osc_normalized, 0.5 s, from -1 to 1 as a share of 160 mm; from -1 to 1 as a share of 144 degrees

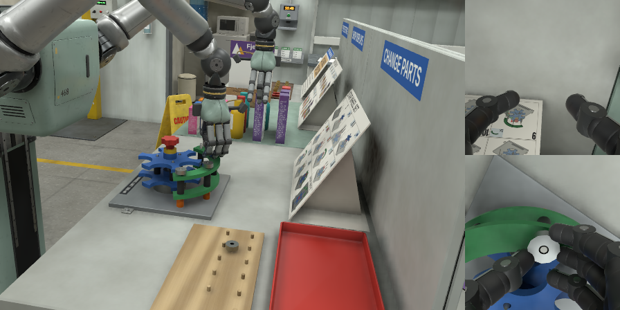R 493 44 116, -1 0 -100, 61 -79 0, 18, tips 0 -16 143, 23 15 145, 0 19 146, -23 10 144. L 588 327 215, 0 -1 -100, 0 100 -1, 41, tips 0 30 145, 23 -102 129, 0 -28 146, -23 -100 131. Base. Camera 704 -1021 495, -13 93 -34, 98 16 6

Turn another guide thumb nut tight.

[-0.007, 0.039, -0.005, 0.000, -0.001, -0.330, 0.95, 0.000, 0.009, -0.005, 0.000, -0.006, -0.006, 0.000, -0.007, -0.005, 0.000, -0.016, -0.008, 0.000, 0.000, 0.000, 0.000, 0.000, 0.000, 0.35, 0.000, 0.000, 0.000, 0.000, 0.000, 0.000, 0.000, 0.000, 0.000, 0.000, 0.000, 0.000, 0.000, 0.000, 0.000]
